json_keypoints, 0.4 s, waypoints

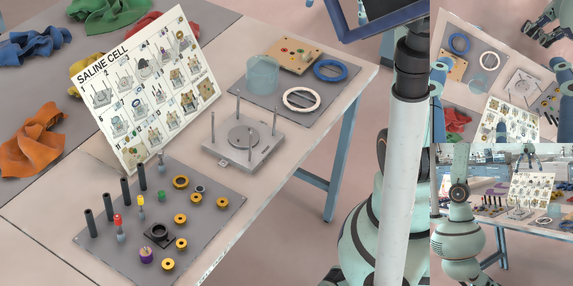R 294 -291 375, 0 0 -100, 0 100 0, 142, tips 0 -82 147, 71 41 147, -71 41 147. Base. Camera -181 869 1100, 43 -57 -70, -80 -60 -1
{"arm": {"points": [293.8, -291.1, 495.4, 293.6, -372.5, 375.6, 293.7, -210.4, 375.2], "thumb": [0.0, -81.8, 146.7], "index": [70.7, 40.8, 146.7], "middle": [-70.7, 40.8, 146.7]}, "base": [0.0, 0.0, 0.000]}

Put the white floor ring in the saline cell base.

{"arm": {"points": [304.1, -293.8, 493.3, 300.8, -371.5, 373.6, 307.2, -216.8, 373.0], "thumb": [0.0, -75.1, 146.8], "index": [64.0, 37.2, 147.0], "middle": [-64.0, 37.2, 147.0]}}
